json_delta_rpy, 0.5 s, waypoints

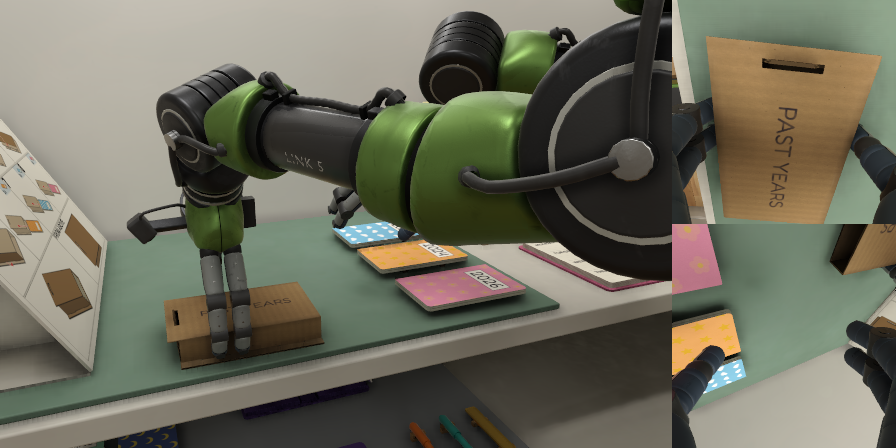R 525 125 101, 57 37 -74, -8 92 39, 97, tips 0 -57 146, 12 56 147, -12 56 147. L 500 335 29, 0 0 -100, 99 -13 0, 93, tips 0 56 145, 12 -55 146, -12 -55 146. Base. Camera -37 465 300, 85 -43 -29, -46 -89 -2

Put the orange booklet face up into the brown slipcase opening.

{"right": {"position": {"x": 9.1, "y": -25.6, "z": -7.2}, "rotation": {"roll": -23.3, "pitch": -1.0, "yaw": 32.6}, "thumb": {"thumb_x": 0.0, "thumb_y": -0.3, "thumb_z": 0.0}, "index": {"index_x": 0.0, "index_y": -0.3, "index_z": 0.1}, "middle": {"middle_x": 0.0, "middle_y": -0.3, "middle_z": 0.1}}, "left": {"position": {"x": 0.4, "y": -0.5, "z": -2.0}, "grip": 0.62, "thumb": {"thumb_x": 0.0, "thumb_y": -12.5, "thumb_z": 0.5}, "index": {"index_x": 0.0, "index_y": 10.5, "index_z": 0.3}, "middle": {"middle_x": 0.0, "middle_y": 10.6, "middle_z": 1.2}}, "base": {"forward": 0.1, "left": 0.0, "turn_left": 0.0}}
